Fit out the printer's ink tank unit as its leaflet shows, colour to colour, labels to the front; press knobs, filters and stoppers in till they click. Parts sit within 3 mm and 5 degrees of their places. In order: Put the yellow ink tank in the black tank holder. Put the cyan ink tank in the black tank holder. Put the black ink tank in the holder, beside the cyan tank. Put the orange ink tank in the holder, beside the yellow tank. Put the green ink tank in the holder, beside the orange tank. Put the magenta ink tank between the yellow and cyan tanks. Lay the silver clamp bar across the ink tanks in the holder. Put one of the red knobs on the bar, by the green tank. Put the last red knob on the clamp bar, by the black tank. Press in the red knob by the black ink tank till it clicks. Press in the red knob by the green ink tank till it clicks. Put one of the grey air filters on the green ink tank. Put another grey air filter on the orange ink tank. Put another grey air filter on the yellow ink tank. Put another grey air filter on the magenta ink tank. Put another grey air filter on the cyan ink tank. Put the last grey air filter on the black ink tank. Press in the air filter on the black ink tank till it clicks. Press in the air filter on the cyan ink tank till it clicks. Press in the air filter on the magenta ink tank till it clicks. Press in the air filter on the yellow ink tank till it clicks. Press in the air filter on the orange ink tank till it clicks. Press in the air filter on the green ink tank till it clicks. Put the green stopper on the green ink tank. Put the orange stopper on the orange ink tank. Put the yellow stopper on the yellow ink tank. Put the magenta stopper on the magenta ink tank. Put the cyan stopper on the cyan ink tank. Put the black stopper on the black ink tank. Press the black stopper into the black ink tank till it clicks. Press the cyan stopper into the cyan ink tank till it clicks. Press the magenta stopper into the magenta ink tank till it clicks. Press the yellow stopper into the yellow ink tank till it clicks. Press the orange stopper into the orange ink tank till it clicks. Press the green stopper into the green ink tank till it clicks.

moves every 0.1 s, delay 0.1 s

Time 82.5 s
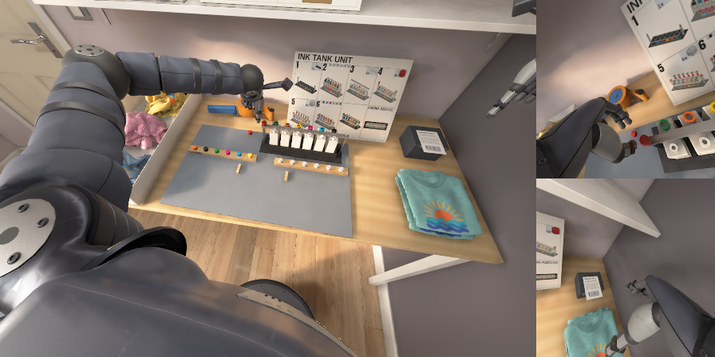C555 R629568348500600500582500557096t515488623i521606624m504606625r487607622l472604602e618540255 L488621405500600500509499400029t515475624i524431626m506432625r490459565l478461560e420549343 E527556

L480541519501474500500
L484539515501479500500
L488532511501485500500
L493522506500492500500
L497512502500497501500
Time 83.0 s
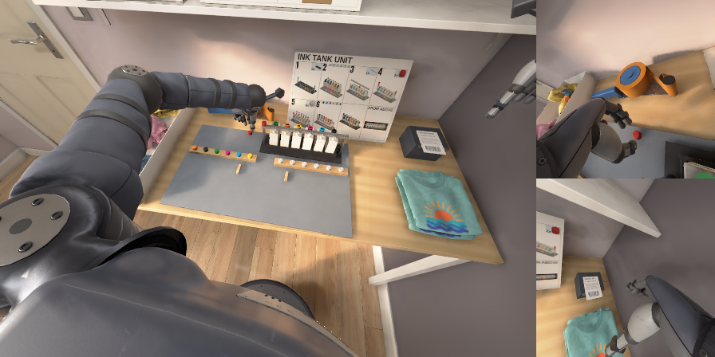C556 R629568347500600500582500557096t515488623i521606624m504606625r487607622l472604602e618540255 L479641413500600500547500412029t515475624i524431626m506431625r490460566l478461560e432560345 E527556

L500505500
hold
hold
hold
L500504500
L501509500
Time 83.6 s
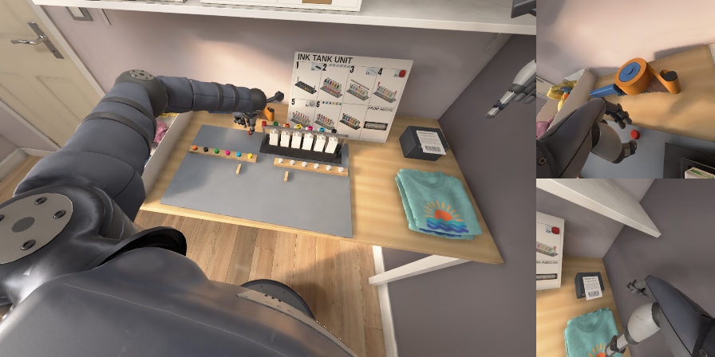C556 R629568347500600500582500557096t515488623i521606624m504606625r487607622l472604602e618540255 L479643413499600500548500412029t515475624i524431626m506431625r490460566l478461560e433560345 E527556

L501512500
L500512500
L499508500
hold
L500499500501500499500
